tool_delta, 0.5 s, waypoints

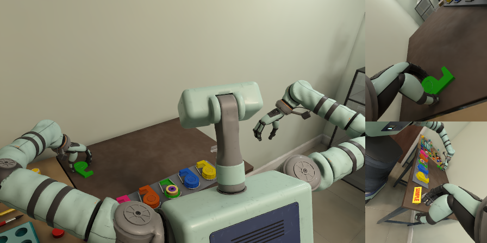R 344 566 920, 0 100 0, -98 0 -18, 30, tips 12 18 105, 18 61 105, 3 60 106. L -330 676 836, 0 100 0, -60 0 -80, 46, tips 13 -11 105, 18 -68 105, 3 -70 105. Base. Camera 689, 3 49 87, 100 -6 0

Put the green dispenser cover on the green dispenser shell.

R500500500500500500501t500499500i500500500m501501500 L501500491500500500484t501484497i500512498m500507499
